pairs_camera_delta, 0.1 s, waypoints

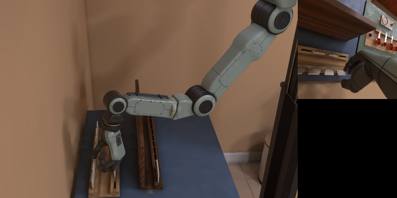R -188 233 1422, -68 57 46, 63 77 -2, 27, tips 19 33 148, 30 79 150, 9 80 150, -13 49 79. Camera 1060, 0 -86 -50

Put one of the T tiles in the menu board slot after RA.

position x=-12 y=+8 z=+7 rotation rx=+0.8 ry=-4.8 rz=-5.4 grip=+1 thumb thumb_x=+0 thumb_y=+0 thumb_z=+0 ring ring_x=+0 ring_y=+0 ring_z=+0
